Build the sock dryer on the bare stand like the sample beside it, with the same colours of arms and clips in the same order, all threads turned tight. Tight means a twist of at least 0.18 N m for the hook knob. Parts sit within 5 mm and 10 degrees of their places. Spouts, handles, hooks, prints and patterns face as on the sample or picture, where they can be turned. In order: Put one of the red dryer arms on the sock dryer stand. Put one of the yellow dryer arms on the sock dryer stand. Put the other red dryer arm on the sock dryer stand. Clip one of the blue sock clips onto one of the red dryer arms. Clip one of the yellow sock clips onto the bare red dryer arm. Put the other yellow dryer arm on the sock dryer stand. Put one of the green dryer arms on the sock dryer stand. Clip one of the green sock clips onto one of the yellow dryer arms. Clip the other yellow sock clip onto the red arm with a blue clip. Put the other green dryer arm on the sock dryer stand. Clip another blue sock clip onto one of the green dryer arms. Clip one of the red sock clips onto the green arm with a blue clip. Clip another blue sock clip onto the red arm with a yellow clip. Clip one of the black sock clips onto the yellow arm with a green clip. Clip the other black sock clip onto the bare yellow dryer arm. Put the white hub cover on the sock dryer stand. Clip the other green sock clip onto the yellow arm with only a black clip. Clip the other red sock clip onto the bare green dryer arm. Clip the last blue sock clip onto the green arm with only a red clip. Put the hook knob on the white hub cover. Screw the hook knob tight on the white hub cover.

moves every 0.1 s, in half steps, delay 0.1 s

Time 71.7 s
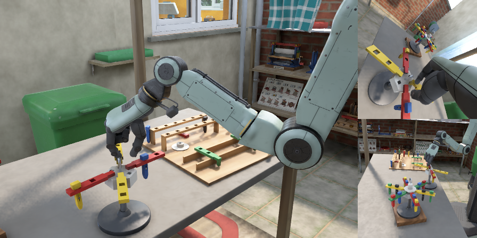C520 R462596451495597524402499482009t519536648i521577650m508552584r487548576e566575416

R502528499i500499500m499500503
R502528499
R502528499
R503524500
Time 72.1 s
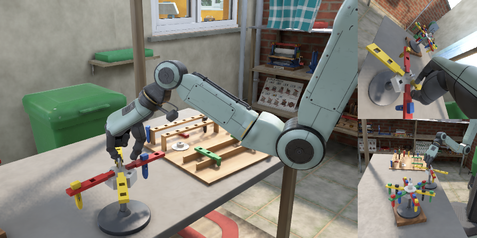C520 R462599451494597524402499482009t519536648i521577650m508552587r487548578e567575416

Rm500500501
Rt501499501
hold
R503516500i500500501
R503504500
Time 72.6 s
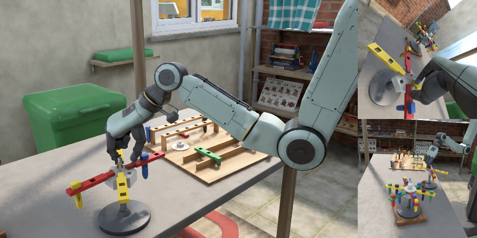C520 R462599451494597524402499482008t519537648i521576650m508552588r487548579e567575416

R505488503t501498501
R514458514502496499500t500499500
R530436527502494499500
R556454547500490500500i500501499m500500501r500500501
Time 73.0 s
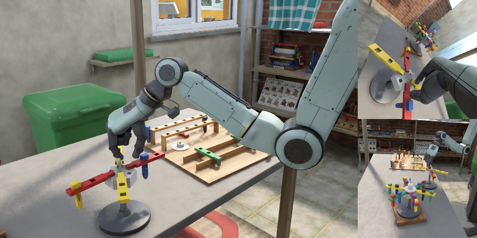C520 R465593453495597524402500480010t520535649i521577651m508552588r487548579e566574418

R573486564500486500500t500499500
R581512571502484499500
R579528569502484499500
R578534568502486499500
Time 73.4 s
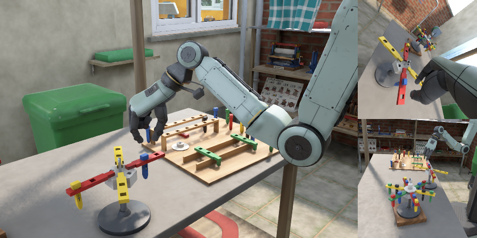C520 R481591467492597524405500470011t519535649i521577650m508552589r487548579e573576420

R578534568502486499500
R578536568502484499500
R578536568502486499500
R578536568502486499500
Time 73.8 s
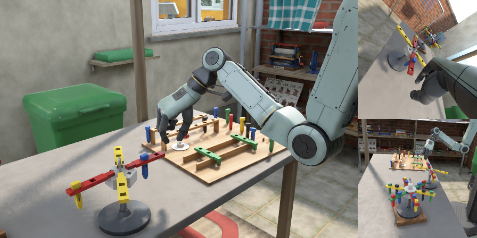C520 R498599481489597523409499458011t519535649i521577650m508552589r487548579e579576423

R575536567502486499500
R575534567502486499500
R577536566502486499500
R575540567502486499500
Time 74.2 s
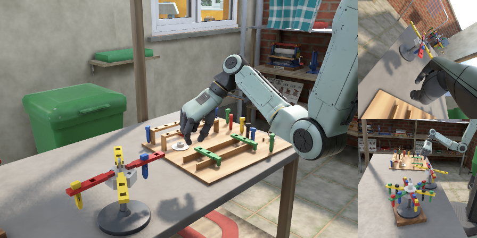C520 R514606494486596523414499450011t519535649i521577650m508552589r487548579e581575427

R573544564502486499500
R563552557502488499500
R550558544500490497500
R529550525
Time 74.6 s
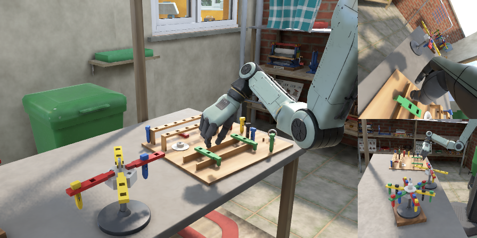C520 R531618509482596521420499440011t519534649i521577650m508552589r487548579e584573438

R511534509
R500518500502500499500
hold
hold
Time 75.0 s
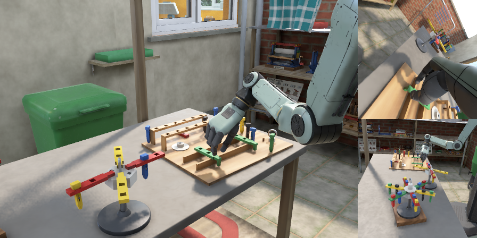C520 R534624512483596521421499439011t519534649i521577650m508552589r487548579e584572439

hold
hold
R500510500
R499520498
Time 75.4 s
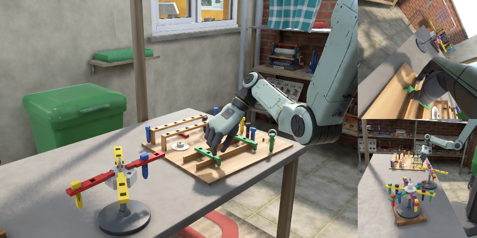C520 R534624512483596521421500439011t519534649i521577650m508552589r487548579e584572438

R499524498
R500524500t500503500
R500522500t500506500i500497501
R502518499t500506500
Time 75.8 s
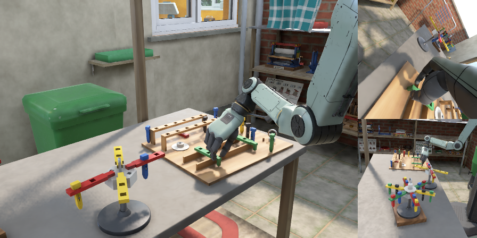C520 R533629511483596521421500439011t519535649i521577650m508552589r487548579e584573438

Rt500506499i500496500
R500502500t500505500i501494500
Rt500505500i501493500
Rt500503499i501495499
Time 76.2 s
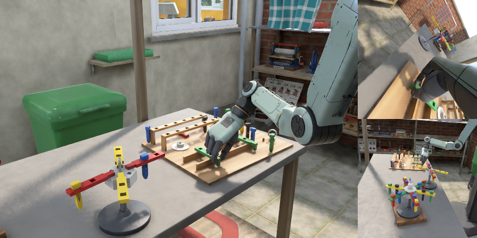C520 R534632511483596521421500439002t520541649i521574651m508552589r487548579e584573438

Rt501511496i502488496m500500497r500501497
Rt502519492i503482492m500500496r500500496
R500498500t503521492i503481492
R500486500t503522493i503480493m500500496r500500497
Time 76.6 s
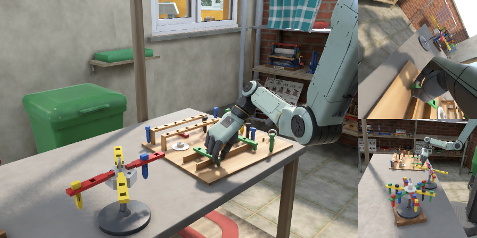C520 R534632511483596521421500439001t519542649i522571650m508552587r487549577e584573438

R499470498502498499500t503521493i503480493m500500496r500500497
R492446494r500500497
R481426484500496500500t503520493m500500496r500501497
R466420471500492503500m500500496r500501497
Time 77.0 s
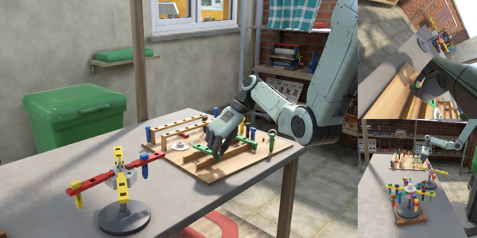C520 R533625511483596522422501438000t519543648i522572650m508552582r487549573e584573438

R452426459500490503500
R441436448498488501500m500500497r500501497
R433448442498486501500
R429458440500486503500m500501498r500501498
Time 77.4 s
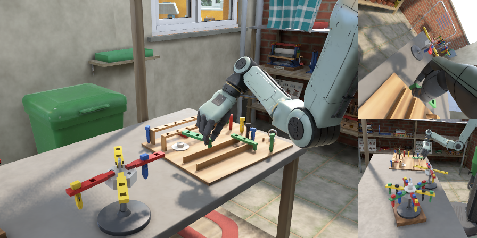C520 R523608502481596521426500433000t519543648i522572650m508553578r487550570e581573436

R427464438498486504500
R426468437498484504500m500501499r500501499
R424470438498484504500
R424470438498484504500
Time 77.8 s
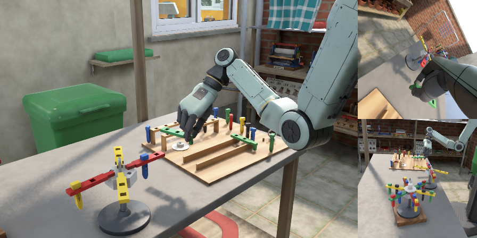C520 R506600488477596519434499425001t519543648i522572650m508554576r486551568e575573434

R424468438500484503500
R426468437498486501500
R426468437497486503500
R426468437498484504500
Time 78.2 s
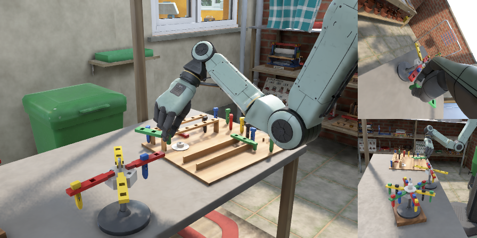C520 R487592473474595515445498417001t519543648i522572650m508554576r486551568e565571434

R426470437498484504500
R423472437498484504500
R423476437498484504500t505520493
R425490435498486504500
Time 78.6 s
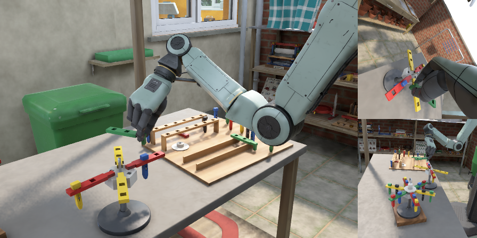C520 R471586460471595512454497411001t519543648i522572650m508554576r486551568e557568434

R427506438498486504500
R443534454500488503500
R463558468500492503500
R481554484
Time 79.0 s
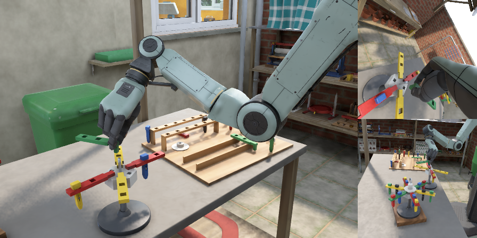C520 R456588447469595508464496407001t520543648i522572650m508554576r486551568e548565432

R495536497
R501520502498500501500
hold
hold
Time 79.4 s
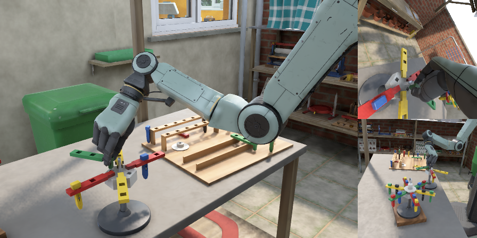C520 R453597445468595507465495406001t521543648i522572650m508554576r486551568e549566430

hold
hold
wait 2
R500502500500496500500
R500506503502492499500
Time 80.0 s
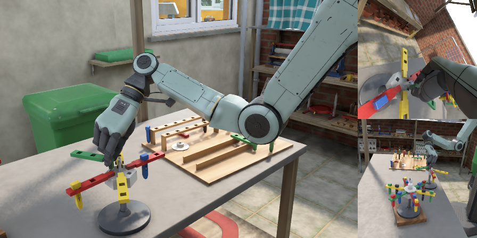C520 R453597445468594506466495406001t521543648i522572650m508554576r486551568e549566430

R500508503
R498510501
R500510500501498502500
R500506500
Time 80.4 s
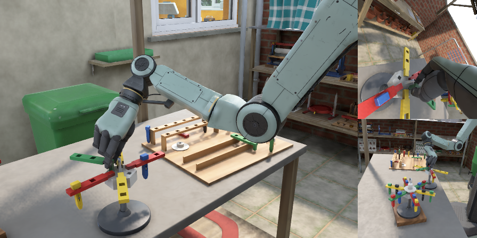C520 R453599445468595506469496405001t521543648i522572650m508554576r486551568e548565431

R500504500500500500500
hold
hold
R500506500
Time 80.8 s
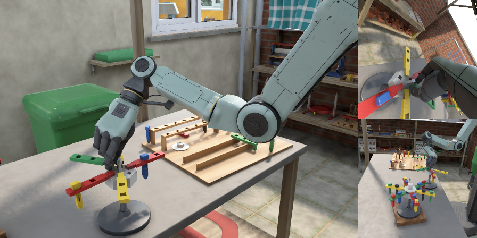C520 R453599445468594506469496405001t520543648i522572650m508554576r486551568e548565431

R500508500
R502512499
R500514500
R500516500
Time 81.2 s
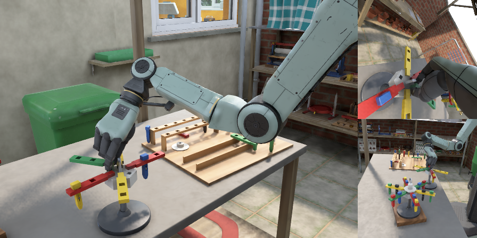C520 R453600445468594506469496405001t520543648i522572650m508554576r486551568e548565430

R500514500t503515495i502484494
R500508500t501505499i501495499
R500502500t500499500i500501500
R500500500
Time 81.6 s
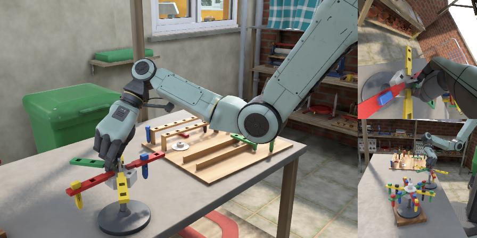C520 R453601445468594506469496405002t519542649i522573651m508554576r486551568e548565430

R500498500t501499500i500501500
R500486500
R501472502500500497500t501497500i500503500
R503472513501502492500t500495500i499504500m500499503r500499503
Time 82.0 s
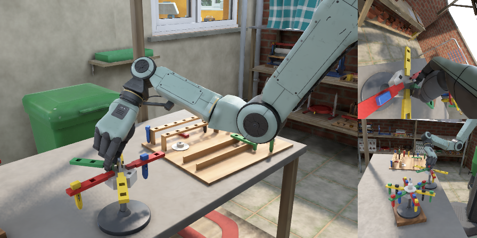C520 R453598445469595506469496405004t520540649i522575651m508554576r486551568e548565431

R502480524502502487500i499504499m500497505r500498507
R502496521502502487500i499501499m500499509r500497508
R500510513501500492500m500500505r500498508
R501520504i500499500m500500504r500499505
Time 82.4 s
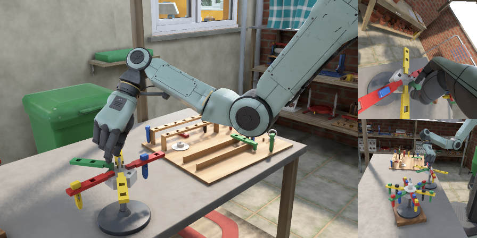C520 R454596449476597508468499405009t520536649i521578650m508552583r487549575e544562433

R501524502m500500503r500500503
R503528503r500500502
R503530503i500497500m500500503
R500526503m500500503
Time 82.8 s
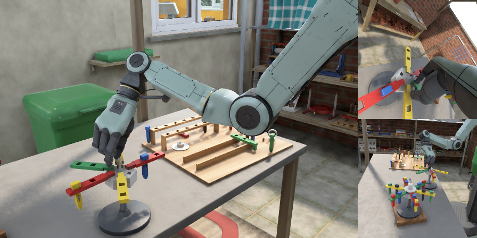C520 R454599449476597507468499405010t519536649i520578650m508552587r487548579e544562434

R500520503503502497500
Rm500501502
Ri500497500
R500518503
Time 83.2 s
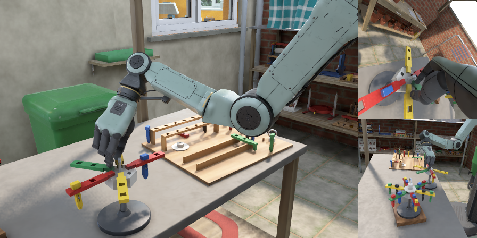C520 R454599449476597507468499405010t519535649i521577650m508552589r487548580e544562433

R501506504
R506490508500502497500i500498500
R525470521500510497500
R550454534500520497500i500501500
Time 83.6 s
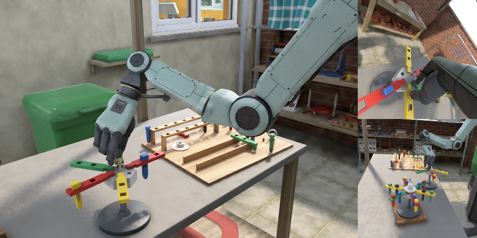C520 R455598451478597507466499406009t520535649i521575650m508552590r487548580e544562434

R574466548500528497500i500502500
R585484557499532496500
R587500560498534494500
R586508561498534494500
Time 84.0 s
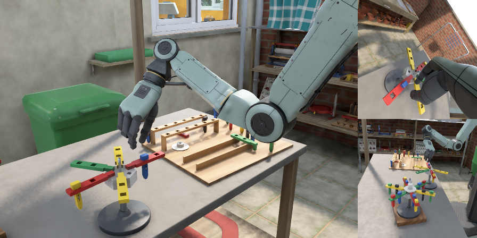C520 R472591462482598511446500416010t520535649i521577650m508552590r487548580e554567434

R586510561496534495500
R588510562497534497500
R591512562499536496500
R588512562498536494500
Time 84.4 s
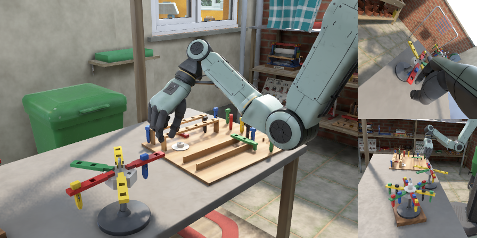C520 R492594475487598513426499433010t520535649i521577650m508552590r487548580e567572433

R587510563496534495500
R587510563496534495500
R588512562496534495500
R588512562497534497500
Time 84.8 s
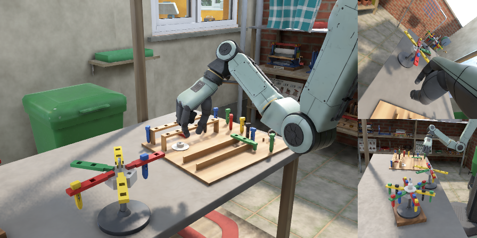C520 R512596489493599512411499455010t520535649i521577650m508552590r487548580e577574431

R587510563497534497500
R587510563497534497500
R587510563497534497500
R588512564496536498500
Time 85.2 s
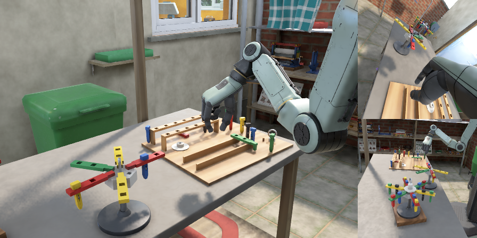C520 R532598502497599510402499480010t520535649i521577650m508552590r487548580e583575431

R588512564496536498500
R588510564496534498500
R588510564497534497500
R588510564497534497500
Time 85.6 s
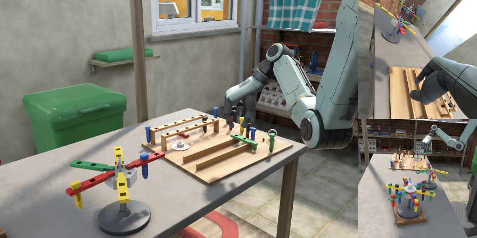C520 R552600516499600506400499507010t520535649i521577650m508552590r487548580e589574435

R587510563496534498500
R590512563497534500500
R588514564497534500500
R587520563497534500500
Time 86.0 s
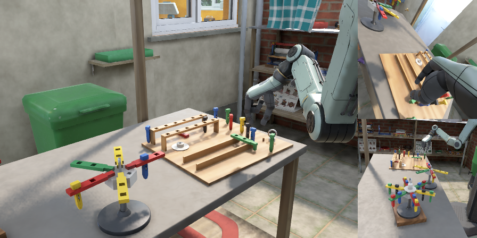C520 R575604531500600502407500536010t520535649i521577650m508552590r487548580e596571442

R576532556497530500500
R564544545498524501500
R539542527500516500500
R515534511
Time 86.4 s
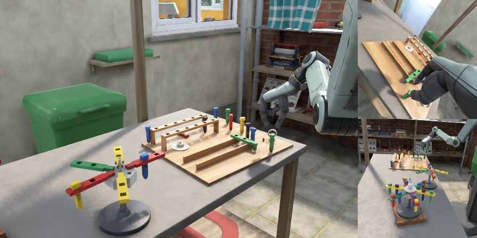C520 R588611540499600499414500552010t520535649i521577650m508552590r487548580e600570446

R501518504
R498506501
hold
hold
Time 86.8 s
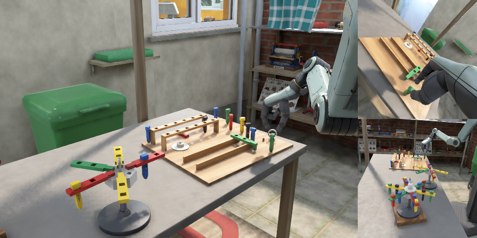C520 R589614540500600500415500553010t520535649i521577650m508552590r487548580e600569446

hold
R498510501
R498520501
R498524501
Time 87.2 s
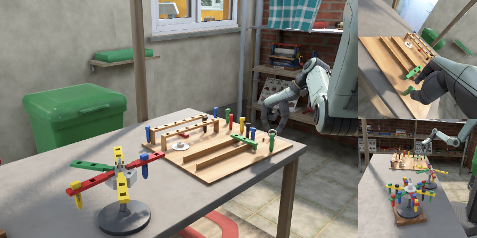C520 R589616541500600500415500553010t520535649i521577650m508552590r487548580e600570446

R500524500t500502500i500498500
R500522500t500505500i501495500
R500518500
Rt500505500i501495500
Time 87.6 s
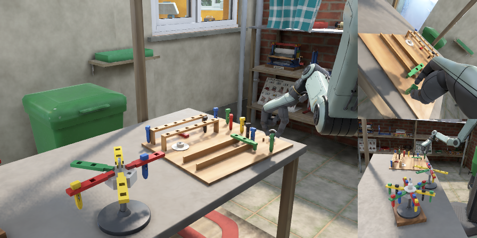C520 R589621541500600500415500553006t520538649i521574650m508552590r487548580e600570445

R500502500t500504500i500495500
Rt499500500i500499500
Rt501507497i501492497m500500498r500500499
Rt501515495i502485495m500499496r500500496
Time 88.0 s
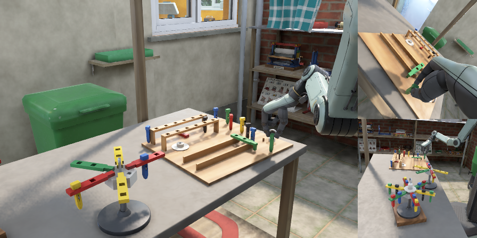C520 R589621541500600500415500553003t519540649i521571651m508552590r487548580e600570445

Rt502521493i503481493
R499498498i503482493m500500496r500500496
R499488498i504481493m500500496r500500497
R495472497500498500500i503481493m500500496r500500497
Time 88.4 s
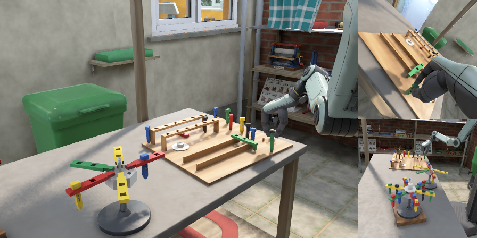C520 R589620541500600500415500553000t519542648i522570650m508552584r487548575e600570445

R477456488500496500500m500500496r500501497
R455446478500494500500t503519493m500500496r500501497
R435450466500490500500
R418458459500488500500m500500496r500501497
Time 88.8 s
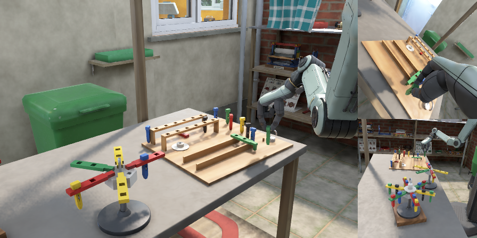C520 R582611537500600501413500549000t519542648i521570650m508552580r487549571e598571444

R413468456498486501500
R410472455498486501500
R412476454500486503500t504519494m500502499r500501498
R412478454500486503500
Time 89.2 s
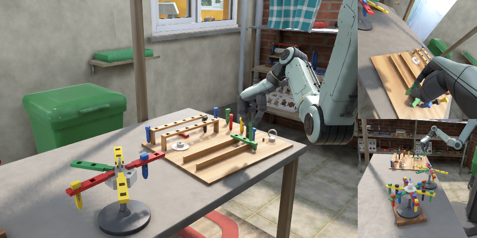C520 R562604528500600501408500540000t519542648i521570650m508552577r486550569e592573439

R412476454498486501500
R412476454498486501500
R410476455500488503500
R410476455500488503500
